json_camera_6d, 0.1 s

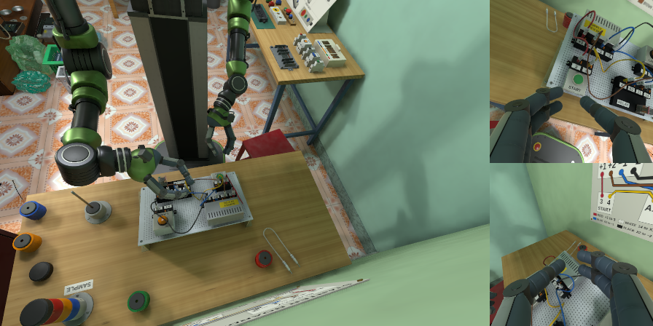R -154 60 589, 83 50 24, -33 79 -51, 16, tips 0 -17 145, 12 16 146, -12 16 147. L -86 -46 826, 4 98 19, -84 14 -52, 24, tips 0 21 147, 12 -20 148, -12 -20 148. Base. Camera 801, 13 -50 -86
{"right": {"position": [-0.154, 0.060, 0.589], "rotation": [0.445, -0.346, -0.826, -0.332, 0.793, -0.511], "gripper": 0.016, "thumb": [0.000, -0.017, 0.145], "index": [0.012, 0.016, 0.146], "middle": [-0.012, 0.016, 0.147]}, "left": {"position": [-0.086, -0.046, 0.826], "rotation": [0.540, 0.140, -0.830, -0.841, 0.136, -0.524], "gripper": 0.024, "thumb": [0.000, 0.021, 0.147], "index": [0.012, -0.020, 0.148], "middle": [-0.012, -0.020, 0.148]}, "base": [0.000, 0.000, 0.000]}

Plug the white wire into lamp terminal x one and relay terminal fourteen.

{"right": {"position": [-0.154, 0.060, 0.589], "rotation": [0.445, -0.346, -0.826, -0.333, 0.793, -0.511], "gripper": 0.016, "thumb": [0.000, -0.018, 0.145], "index": [0.012, 0.016, 0.146], "middle": [-0.012, 0.016, 0.147]}, "left": {"position": [-0.086, -0.046, 0.826], "rotation": [0.540, 0.140, -0.830, -0.841, 0.138, -0.524], "gripper": 0.104, "thumb": [0.000, 0.068, 0.148], "index": [0.012, -0.065, 0.149], "middle": [-0.012, -0.070, 0.148]}, "base": [0.000, 0.000, 0.000]}
